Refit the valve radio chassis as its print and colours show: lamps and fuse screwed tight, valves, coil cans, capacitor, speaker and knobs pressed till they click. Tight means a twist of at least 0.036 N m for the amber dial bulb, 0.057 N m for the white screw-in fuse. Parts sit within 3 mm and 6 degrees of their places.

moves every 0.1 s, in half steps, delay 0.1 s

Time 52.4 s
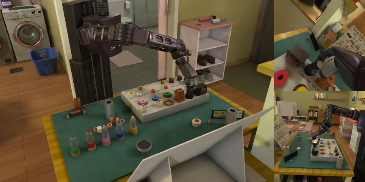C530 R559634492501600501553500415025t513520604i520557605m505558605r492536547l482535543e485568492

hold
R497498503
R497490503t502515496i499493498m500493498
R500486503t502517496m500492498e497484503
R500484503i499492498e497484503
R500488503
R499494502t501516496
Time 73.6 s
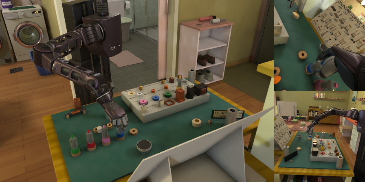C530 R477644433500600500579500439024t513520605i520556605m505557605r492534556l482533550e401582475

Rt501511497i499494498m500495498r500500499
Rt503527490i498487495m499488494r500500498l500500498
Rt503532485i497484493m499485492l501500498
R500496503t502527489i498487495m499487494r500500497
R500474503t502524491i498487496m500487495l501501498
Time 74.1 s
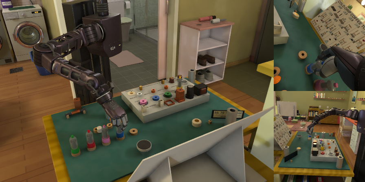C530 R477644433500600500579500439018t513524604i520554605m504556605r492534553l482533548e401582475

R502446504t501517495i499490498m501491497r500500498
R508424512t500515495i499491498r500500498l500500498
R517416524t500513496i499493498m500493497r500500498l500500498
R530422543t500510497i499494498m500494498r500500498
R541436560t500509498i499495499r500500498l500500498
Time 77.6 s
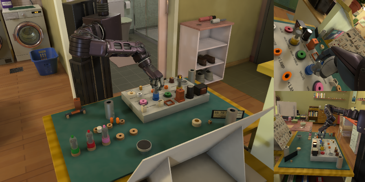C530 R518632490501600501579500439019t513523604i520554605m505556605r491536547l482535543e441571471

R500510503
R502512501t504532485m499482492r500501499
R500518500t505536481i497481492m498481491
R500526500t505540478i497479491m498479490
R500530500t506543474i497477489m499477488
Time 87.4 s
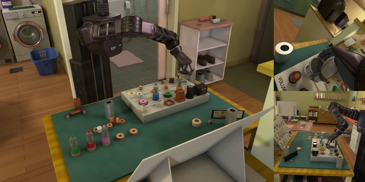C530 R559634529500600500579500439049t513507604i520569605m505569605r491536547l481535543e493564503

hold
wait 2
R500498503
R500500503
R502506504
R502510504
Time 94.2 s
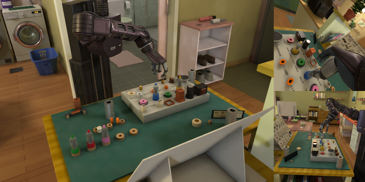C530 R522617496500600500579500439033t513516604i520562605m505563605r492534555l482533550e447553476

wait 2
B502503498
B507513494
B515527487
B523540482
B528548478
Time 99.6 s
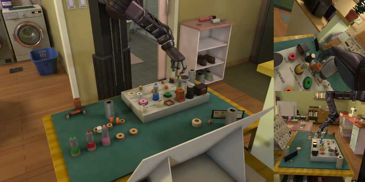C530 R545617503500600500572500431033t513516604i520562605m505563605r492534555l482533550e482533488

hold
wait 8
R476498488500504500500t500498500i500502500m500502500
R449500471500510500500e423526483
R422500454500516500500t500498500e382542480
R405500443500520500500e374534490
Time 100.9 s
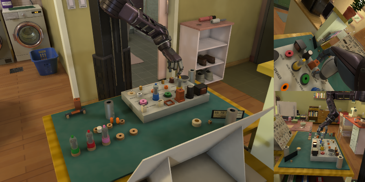C530 R536617497500600500568500427036t513515604i520564605m505564605r492534555l482533550e469538486

R399498438498520499500
R402498440498520499500
R400500442500520500500
R400500442502520501500
R400500439499520502500
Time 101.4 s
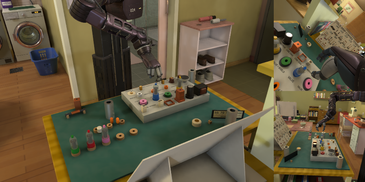C530 R510617481500600500554500416037t513514604i520564605m505564605r492534555l482533550e440538488

R403498439499520502500
R402502440500520500500
R403506441500520500500
R409520444500518500500
R420536450499516502500
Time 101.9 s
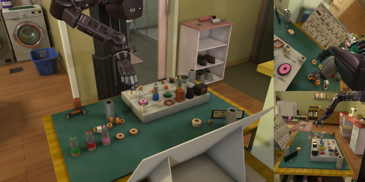C530 R484619465500600500538500408037t513514604i520564605m505564605r492534555l482533550e420538497

R435556460499514502500
R453570469500512500500
R470580480
R482582488500504500500
R493572496
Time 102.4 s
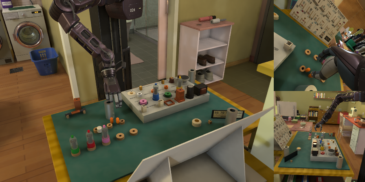C530 R472637457500600501530501405037t513514604i520564605m505564605r492534555l482533550e424542495

R499556502
R500532503
hold
hold
hold
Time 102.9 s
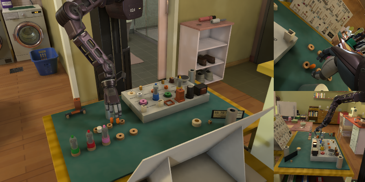C530 R472645457500600500530500405037t513514604i520564605m505564605r492534555l482533550e429546493

hold
hold
R503498500
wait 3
R503514497t500505500i500495500m500495500
R504530495
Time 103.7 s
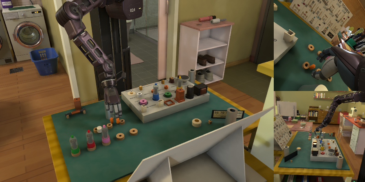C530 R472646456500600500530500405036t513515604i520564605m505564605r492534555l482533550e429546493

R505536497t500505500i500495500m500495500
R503532500t500505499m500498499
R500520503t501517495i499492498m500492497r500500498l500500499
R500506503t500505499i500497499m500497499r499500500l500500499
Rt501514496i499492498m500492498r500500498l500500498
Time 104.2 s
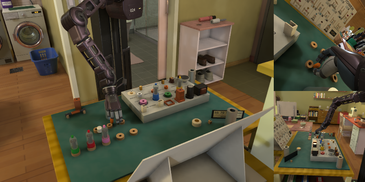C530 R473652456500600500530500405012t513529602i519554604m505555603r492534554l482533549e433551492

Rt499492503i501503502m500503502r500500501l500500501
R502498501i500503501
Rt499489503i501505501m500505502
Rt500495501i500502500m500502501
hold
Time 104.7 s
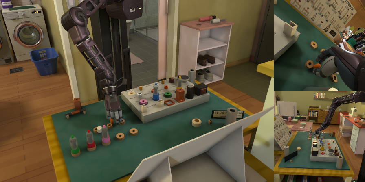C530 R473652456500600500530500405024t512521605i520558605m505558605r492534555l482533550e433551492

hold
hold
hold
hold
hold
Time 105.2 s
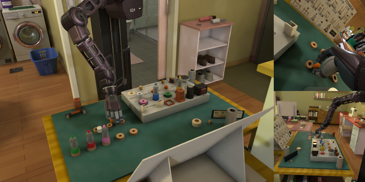C530 R473652456500600500530500405024t512521605i520558605m505558606r492534555l482533550e433551492

Rt500507500i500495500m500494500
hold
Rt500507500i500495500m500494500
Ri500495500m500495499
Rt501508497i500496499m500495498l500500499
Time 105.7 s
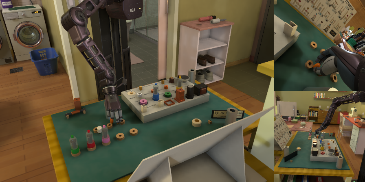C530 R473652456500600500530500405011t512528605i520552605m505551606r492534555l482533550e433551492

Rt502518493i499492497m499491496r500500497l500500498
R502488501t502518493i499493497l501500498
R502464501t501515495m499491496l501500498
R502438504t500512496i499495498r500500498l501501498
R502420504r500500498
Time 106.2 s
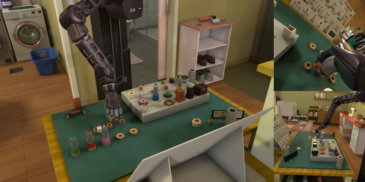C530 R473646456500600500530500405005t513532604i520549604m504550605r492534552l483533548e430547493

R510414510500496500500r500500498l500500498
R518412520500492500500r500500498l500500498
R530418533500486500500t500513495i499495498r500500498
R544428544500480500500r500500498l500500498
R557444557500474500500r500500498
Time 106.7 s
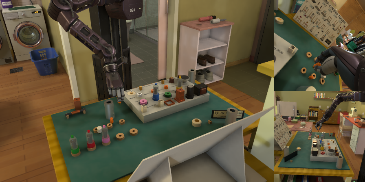C530 R479625462500600500538500408005t513532604i520549604m504550605r492534549l482534545e418538498

R568464566500470500500r500501498l500501498
R573480572500466500500
R577492576500464500500t499510496i499496499m501492496
R579498577500466500500t499507497i499497499m501493497r499501499l500501499
R579500580500466500500
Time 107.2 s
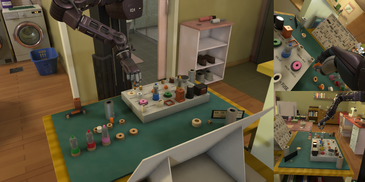C530 R497619480500600500564500423006t513531604i520549604m505550605r492535547l482535543e424540494

R577500579500464500500i499498499m500494497
R576500578500464500500t499510497i499497499m499493497r500501500e564512475
R579500577501464498500t499512496e574510476
R579498577501466498500t500513495i499496499m499492496
R577502579502466501500
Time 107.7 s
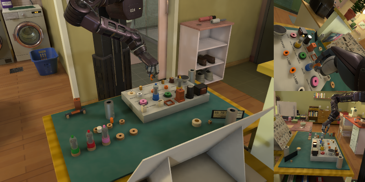C530 R517619500500600500585500447006t512531604i519549604m505550605r492536547l482535542e442544488

R574506576500466500500t500512496
R568522569500470500500t500511496
R554542554500476500500
R535556536500484500500e556534507
R516556521500490500500
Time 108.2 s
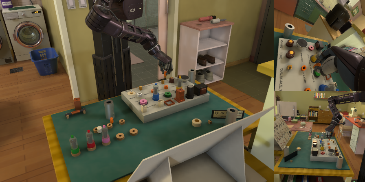C530 R532627515499600500595500468006t512531604i519549604m505550605r492536547l482535542e462551487

R507542511t500514495i499494498m500490496
R502522504t499512496i500495498m500491496
Rt499510497i500497499m500492497
Rt499509497m500493497
Ri499498500
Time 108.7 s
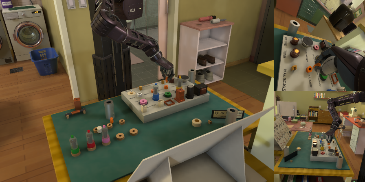C530 R533633516500600500595500470006t512531604i520548604m505550605r492536547l482535542e464554488

Rt499508497
Ri499498499m500494497
Rt499506498i500499499
R499500504
Rt499507498
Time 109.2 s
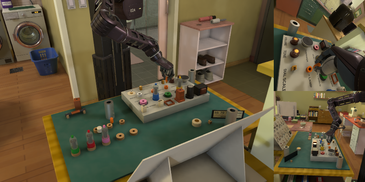C530 R533633516500600500595500470006t512530604i520549604m505550605r492536547l482535542e464555488

R500500503t500509497i499497499m500493497
Rt500511497
Rt500511496m500492497
R500508503i500497499
R500516503
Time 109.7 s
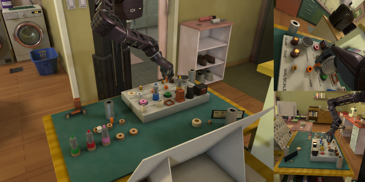C530 R533634517500600500595500470006t512531604i519549604m505550605r492536547l482535542e464555489

R499520504t500509497
R500520503
R500516503m500492496
R500510503i499498499
R500508503
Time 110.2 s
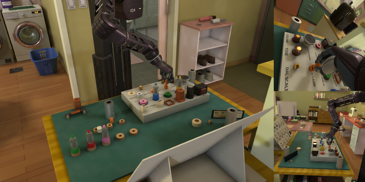C530 R533638517500600500595500470006t512530604i520548604m505550605r492536547l482535542e465558490

R500508503
hold
Rt500512496i499496499m500492496
hold
hold
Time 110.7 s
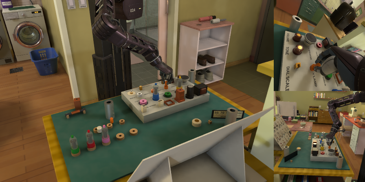C530 R533639517500600500595500470006t512530604i519548604m505550605r492536547l482535542e465559490

R500500500500502500500i500497499
R501500498500508500500t500509497i500499500m499494497
R500500500500534500500e508516506
R500500500500562500500
R502500501500578500500t499508498m500495498
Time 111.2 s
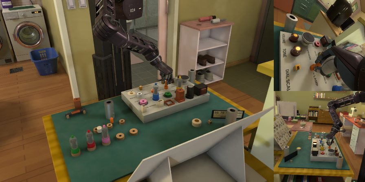C530 R533639517500600500586500449006t513530604i520549605m505550605r492536547l482535542e466562491

R500500500500578500500e533540522
R500500503500560500500e541520516
R502502507500540500500t499507498e580466501
R500502503499530502500t499506498i500499500m500496498e605428495
R500500500499530502500t500504498l500500501e604426505
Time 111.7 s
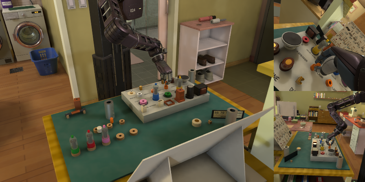C530 R533639517501600501552500415006t511530604i520549605m505551605r492536547l482535542e482561494

R498500499499530502500t500505498m500495498e587442514
R498500499499522502500e554466513
Rt500509498i499498499m500494498
Rt501512496i499497498m500493497
Rt501513495i499496498
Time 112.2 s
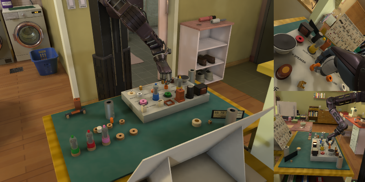C530 R533639517500600500538500408007t512529604i520549604m506550605r492536547l481535543e494553496

Rt501512496
Rt500506499i500498500m499497499
R500500500500498500500t500499500i500500501m499500500
R500502500500470500500t500497500i500503500m500503500
R499502502500428500500t500496500i500504500m500504500e449490474
R497500503500400500500e408498464
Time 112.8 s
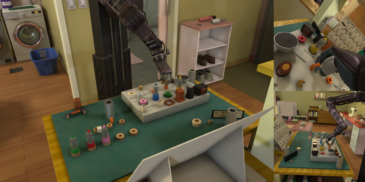C530 R533640517500600500558500418012t512526604i520551605m505552605r492536547l481535543e490552494

R497498503500390500500i500501500m500502500e387504464
R499498502500388500500t500499500i500501500r500498502l500499502e401494473
R500498500500388497500t500499500i500501500r500499503l500499503
R503496503500388497500i500502501l501498504
R503498503501386498500m500501501r500498503
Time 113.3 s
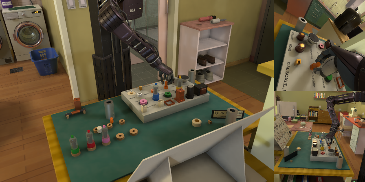C530 R533640516500600499600500501016t512525605i520553605m505554605r492535550l481534546e473548488

R503498503500386500500r500498503l500500501
R502498501500390500500r500498503l500500501
R502498501500390500500r500500502l500500501e550492512
R502498504500390500500r500500502e538518513
R499498504499390502500l500500501e531540515
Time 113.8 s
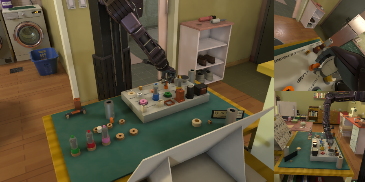C530 R533640516501600500553500585017t512524605i520555606m505555606r492533554l482533548e484543490

R497500503500390503500l500500501e532550521
R497500500499390502500r500501501l500500501
R499500502499392502500
R501498506499392502500l501500501
R501500506499390502500r500500501
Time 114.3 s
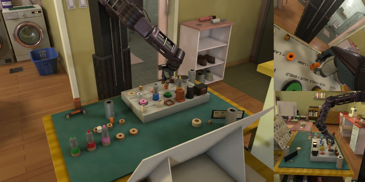C530 R533640516501600500460500592017t512524605i520555606m505555606r492534555l482533549e497551497

R499500504500390500500
R497498503500390500500
R499498504499390502500
R499498504499392502500
R499498504499390502500
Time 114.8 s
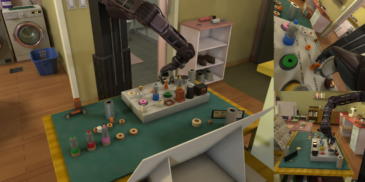C530 R533640516500600500401500517017t512524605i520555606m505555606r492534556l482533550e511550507

R499498504499392502500
R499500504500392500500e529470521
R500500503500392500500
R499498502500390500500e514472509
R499498502498392499500e498488496
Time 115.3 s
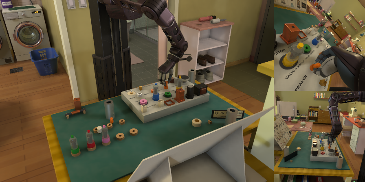C530 R533640516499600501431500427017t512524605i520555606m505555606r492534556l482533550e518543512

R497498503498420499500
R500498503500462500500
R502500501500490500500
hold
hold
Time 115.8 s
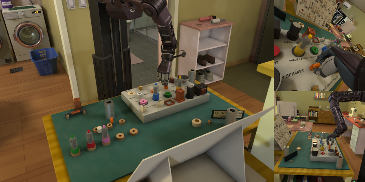C530 R533640516500600500462500407017t512524605i520555606m505555606r492534556l482533550e517541511

Rt500501500i500498500m500498500
R500498503500504500500t501505499i500496499m500497499
R500498503500506500500t502520493i499489496m499490496r500500498l500500499
Rt501507499i499496499m500496499r500500499l500499500
R500500500498512499500t502520492i498490497m500491496r500500498l500500499
R500500500498546499500t504531482i497484493m500487493r500500497l500500498
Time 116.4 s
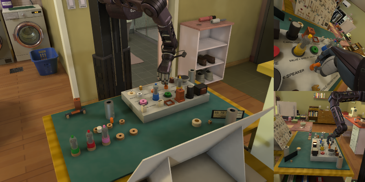C530 R533640517500600500459500409007t513529604i520550605m505549604r492534555l482533549e517542511

R500500500500584500500t505531483m499487493l501500498
R500500500500606500500t504529485i498486494l501500498
R500500500500610500500t504527487i498487495m498487494r500500498l501500498
R499500502500612500500t504523489i499489495m500490495r500500498
R497500500500610500500t504519492i498491497m501492497r500500498l500500498
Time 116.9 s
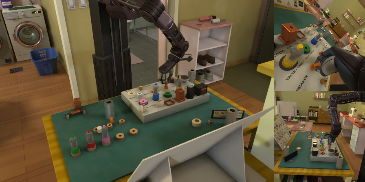C530 R533640517500600500407500464004t512531603i520549605m504549604r492533551l483533546e513549509

R497500500500610500500t503515494i498492497m500494497r500500498l500500498e476516483
R499500502500610500500t503512496i498494498m500495498r500500498e477504481
R499500502500610500500t502510497i499495499m500496499r500501498l500501498
R499500502498610499500t502508497m500497499
R499500502498608499500i499495498m500498499
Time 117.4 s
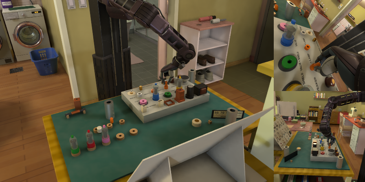C530 R533640516500600500418500557006t513530604i520549605m505549604r492534548l482534544e505552502

R499500502500610500500t502507498i499496498r499501499l500501499
R500500503501608498500
R499500504501610498500t502511497i499494498m500496499
R499500504500610500500t502516494i499491497m500495498r500501500
R500500503500610500500m500495498
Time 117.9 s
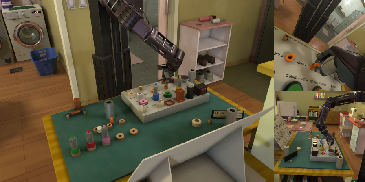C530 R533640516500600500502500600006t513530604i520549605m505548604r491535547l482535543e485551492

R500500503500610500500m500495498r500501500
R500500503498608499500t502514495
R499500504500598497500t501513496i498493498
R502498504501588498500t501511496i498494498m500496498
R503498505501588498500t502509497i498495499m500497499e516474500
